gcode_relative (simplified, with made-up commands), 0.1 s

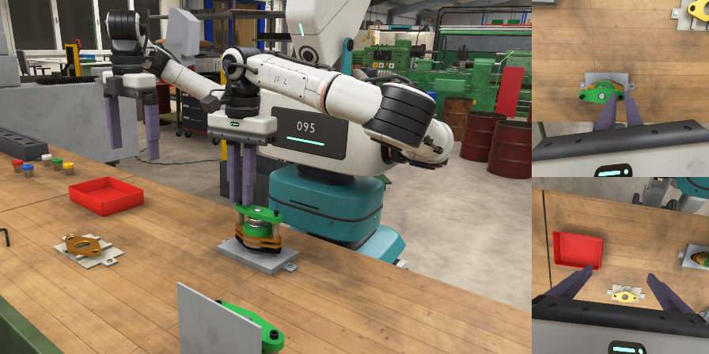R 400 -291 177, 0 0 -100, 1 100 0, 128. L 349 -16 116, 0 0 -100, 16 -99 0, 19. Base. Camera 934 496 418, -75 -58 -32, -62 79 2

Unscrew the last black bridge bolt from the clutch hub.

T2 G91 G1 X0.0 Y0.0 Z0.0 A0.0 B0.0 C-5.4 S18.8
